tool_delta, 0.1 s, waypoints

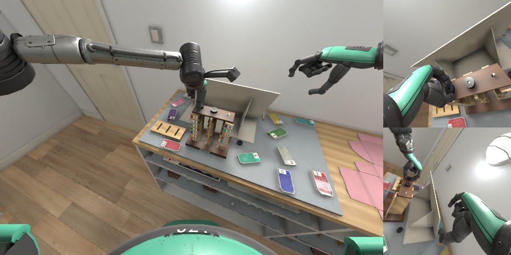R 339 200 368, -22 94 27, -60 -35 72, 41, tips 15 9 117, 15 86 118, 6 44 75, -10 40 66, -22 39 59. L 31 311 404, 0 100 0, -17 0 -99, 22, tips 14 -28 125, 23 -67 126, 6 -63 126, -10 -40 66, -21 -39 59. Base. Head 0 45. Camera 539, 0 74 67, 100 0 0

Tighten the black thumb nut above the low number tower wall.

R500501499500500501501t500499500i500500500m500500500r500500500l500500499 L501500500500499494483t502490497i499507498m500503498r500500497l501499498 B500500500 E499500
